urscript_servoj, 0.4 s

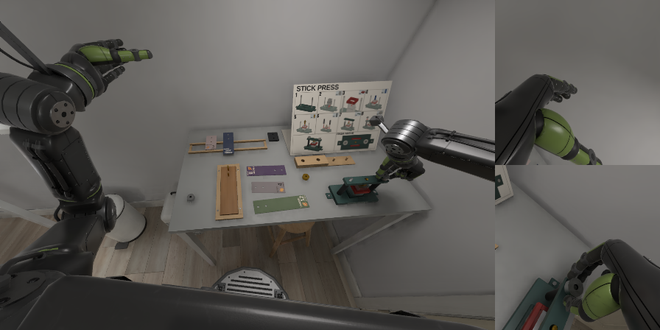R joints 102 63 -115 104 59 -92 119, 471 -427 122, 0 0 -100, 25 -97 0, 23, tips 15 24 124, 24 61 126, 7 64 125, -10 40 66, -22 39 59. L joints 38 35 8 137 25 -88 111, 492 299 457, 85 -53 -5, -53 -85 4, 96, tips 15 12 123, 21 -106 124, 4 -106 125, -13 -107 122, -28 -104 102. Torso joints 464. Base. Camera 99 7 577, 63 6 -77, 10 -100 0
servoj([1.7769, 1.1030, -2.0109, 1.8202, 1.0214, -1.6025, 2.0796]) # right
rq_move(193) # right
set_thumb([0.015, 0.024, 0.124]) # right
set_index([0.024, 0.061, 0.126]) # right
set_middle([0.007, 0.064, 0.125]) # right
set_ring([-0.010, 0.040, 0.066]) # right
set_little([-0.022, 0.039, 0.059]) # right
servoj([0.6708, 0.6152, 0.1480, 2.3918, 0.4345, -1.5359, 1.9312]) # left
rq_move(0) # left
set_thumb([0.015, 0.012, 0.123]) # left
set_index([0.021, -0.106, 0.124]) # left
set_middle([0.004, -0.106, 0.125]) # left
set_ring([-0.013, -0.107, 0.122]) # left
set_little([-0.028, -0.104, 0.102]) # left
set_torso([0.464])
set_base([0.000, 0.000, 0.0000])

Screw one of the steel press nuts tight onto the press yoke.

servoj([1.7760, 1.1017, -2.0101, 1.8192, 1.0239, -1.6045, 2.0834]) # right
rq_move(247) # right
set_thumb([0.018, 0.058, 0.112]) # right
set_index([0.021, 0.044, 0.119]) # right
set_middle([0.005, 0.049, 0.118]) # right
set_ring([-0.010, 0.040, 0.063]) # right
set_little([-0.021, 0.039, 0.056]) # right
servoj([0.6707, 0.6155, 0.1487, 2.3927, 0.4351, -1.5365, 1.9314]) # left
set_base([0.000, 0.000, 0.0003])
